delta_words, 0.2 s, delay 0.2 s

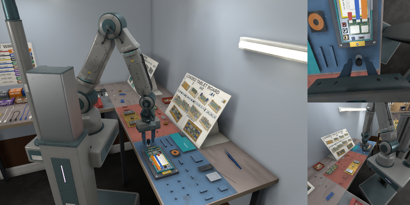R -29 608 878, -1 100 1, -93 0 -36, 36. Base. Camera 636, 0 41 91, 100 0 0

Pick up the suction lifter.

R down 6 tipaway 0 close 36 B500500500
